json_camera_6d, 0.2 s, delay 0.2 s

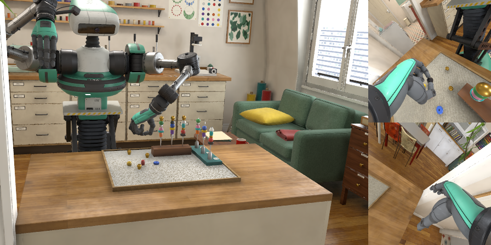R -443 -205 1264, -5 97 25, 30 25 -92, 96, tips 15 -12 123, 21 106 124, 4 106 125, -13 107 122, -28 104 102. L -173 56 1542, -5 91 41, 100 6 -1, 6, tips 18 -32 107, 18 -61 108, 6 -44 68, -10 -41 60, -21 -40 54. Base. Camera 563, 5 -97 -25
{"right": {"position": [-0.443, -0.205, 1.264], "rotation": [0.953, -0.026, 0.303, 0.299, 0.254, -0.920], "gripper": 0.096, "thumb": [0.015, -0.012, 0.123], "index": [0.021, 0.106, 0.124], "middle": [0.004, 0.106, 0.125], "ring": [-0.013, 0.107, 0.122], "little": [-0.028, 0.104, 0.102]}, "left": {"position": [-0.173, 0.056, 1.542], "rotation": [0.035, -0.408, 0.912, 0.998, 0.058, -0.013], "gripper": 0.006, "thumb": [0.018, -0.032, 0.107], "index": [0.018, -0.061, 0.108], "middle": [0.006, -0.044, 0.068], "ring": [-0.010, -0.041, 0.060], "little": [-0.021, -0.040, 0.054]}, "base": [0.000, 0.000, 0.000]}

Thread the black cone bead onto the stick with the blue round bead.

{"right": {"position": [-0.443, -0.205, 1.264], "rotation": [0.953, -0.026, 0.303, 0.299, 0.256, -0.919], "gripper": 0.096, "thumb": [0.015, -0.012, 0.123], "index": [0.021, 0.106, 0.124], "middle": [0.004, 0.106, 0.125], "ring": [-0.013, 0.107, 0.122], "little": [-0.028, 0.104, 0.102]}, "left": {"position": [-0.086, -0.003, 1.554], "rotation": [-0.065, -0.420, 0.905, 0.996, 0.031, 0.086], "gripper": 0.000, "thumb": [0.018, -0.035, 0.105], "index": [0.018, -0.056, 0.106], "middle": [0.006, -0.044, 0.067], "ring": [-0.010, -0.041, 0.060], "little": [-0.021, -0.040, 0.053]}, "base": [0.000, 0.000, 0.000]}
